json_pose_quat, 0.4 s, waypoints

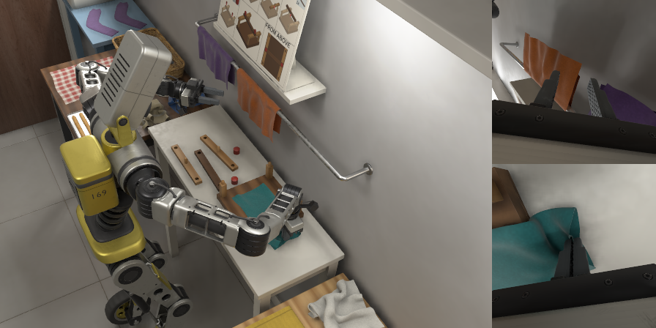R 454 -306 16, 0 3 -100, -1 -100 -3, 2. L 456 175 268, 70 -71 0, 71 70 0, 44. Base. Camera -246 -1232 1485, 36 61 -70, 87 -49 1
{"right": {"position": [0.454, -0.306, 0.016], "rotation": [0.015, -1.000, 0.005, 0.000], "gripper": 0.002}, "left": {"position": [0.456, 0.175, 0.268], "rotation": [0.651, 0.271, 0.655, -0.272], "gripper": 0.044}, "base": [0.000, 0.000, 0.000]}

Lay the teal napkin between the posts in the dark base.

{"right": {"position": [0.453, -0.319, 0.021], "rotation": [-0.003, -1.000, 0.005, -0.002], "gripper": 0.000}}
